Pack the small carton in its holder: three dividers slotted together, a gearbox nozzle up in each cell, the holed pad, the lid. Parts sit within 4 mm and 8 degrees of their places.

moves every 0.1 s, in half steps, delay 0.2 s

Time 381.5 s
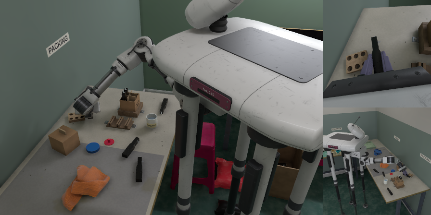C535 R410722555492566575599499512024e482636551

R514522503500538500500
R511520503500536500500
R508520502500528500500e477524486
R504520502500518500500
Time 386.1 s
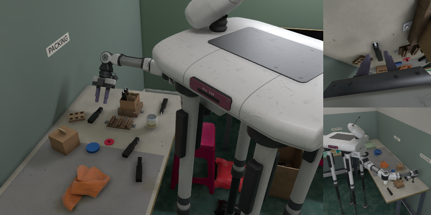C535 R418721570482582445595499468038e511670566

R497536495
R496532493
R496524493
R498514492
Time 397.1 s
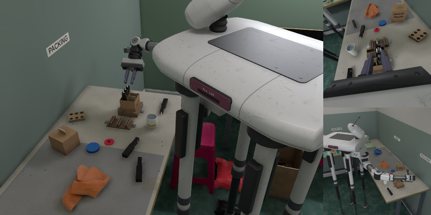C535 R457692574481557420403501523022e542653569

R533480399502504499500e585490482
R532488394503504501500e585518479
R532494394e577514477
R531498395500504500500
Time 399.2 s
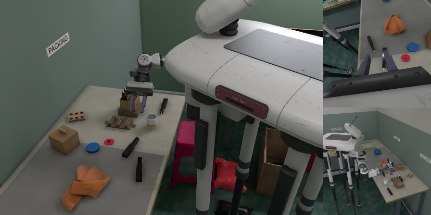C535 R472688503487561422401500516038e570649552

B477485546
B485490530
B494496513
hold
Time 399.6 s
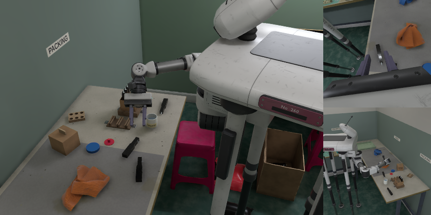C535 R475688480500561421400500499038e564649546

hold
hold
hold
hold
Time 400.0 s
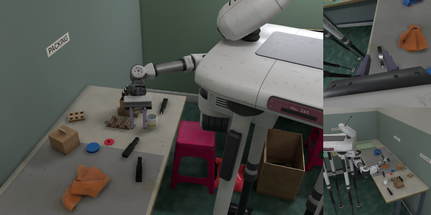C535 R476688478502561421400500497038e563649545

hold
E491503
E467511
E436522
E410531
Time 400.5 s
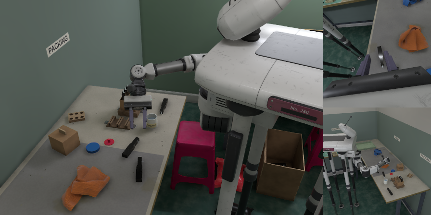C535 R476688478502561421400500497038e563649545

E402534
E417529
E447518
hold
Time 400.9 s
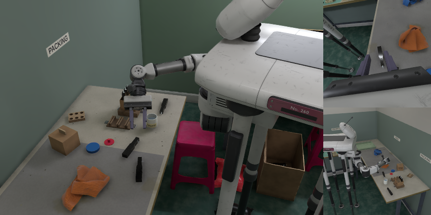C535 R476688478502561421400500497038e563649545

hold
hold
hold
hold
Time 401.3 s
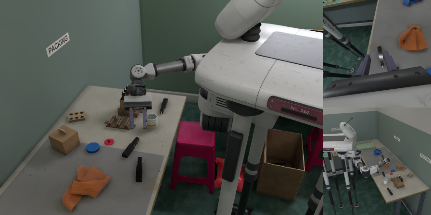C535 R476688478502561421400500497038e563649545

hold
R500526500
R499554498
R499576498
R497586500e493538504
R498592501
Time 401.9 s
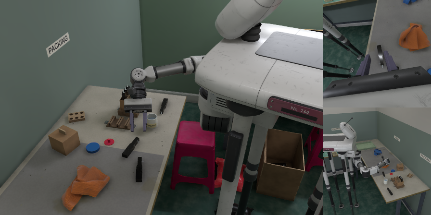C535 R476693478502561420400500497038e562652546

R498590501
R498578501
R500560500e494524499
R500534500
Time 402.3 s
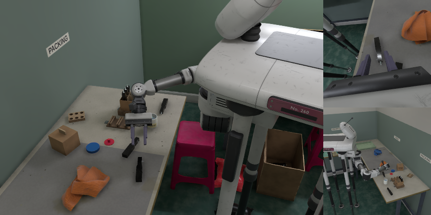C535 R475712477502560420400500497038e561661546

hold
hold
hold
hold
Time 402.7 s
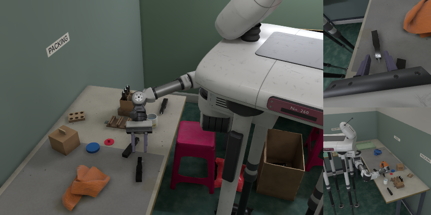C535 R475720477502561420400500497038e560665546

R500516500
R499532498
R501536494
R500530490500502500500
R501520489
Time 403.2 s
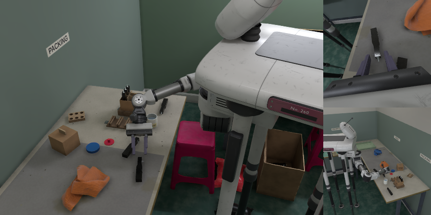C535 R475724477502561420400500497038e560667546

R501512489
hold
R500502497
hold
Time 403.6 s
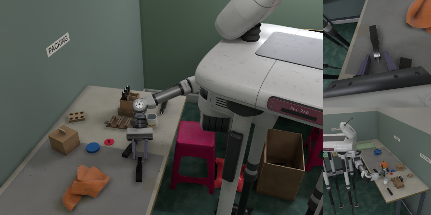C535 R475728475502560420400500498038e559669545

R500500500500500500462
hold
hold
hold
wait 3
